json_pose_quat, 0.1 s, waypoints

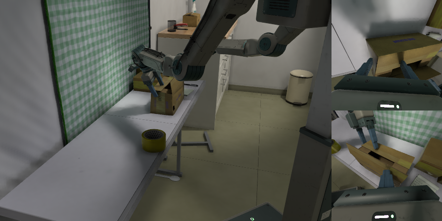R 689 75 160, 11 74 -67, 99 -15 0, 0. L 641 253 119, 2 -44 -90, 63 -69 35, 80. Camera -621 882 626, 81 -43 -41, -47 -88 1
{"right": {"position": [0.689, 0.075, 0.160], "rotation": [0.267, -0.692, -0.596, -0.308], "gripper": 0.000}, "left": {"position": [0.641, 0.253, 0.119], "rotation": [0.217, 0.918, 0.326, -0.067], "gripper": 0.080}}

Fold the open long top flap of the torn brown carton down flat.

{"right": {"position": [0.708, 0.094, 0.153], "rotation": [0.254, -0.716, -0.568, -0.317]}, "left": {"position": [0.640, 0.252, 0.115], "rotation": [0.211, 0.918, 0.327, -0.072]}}
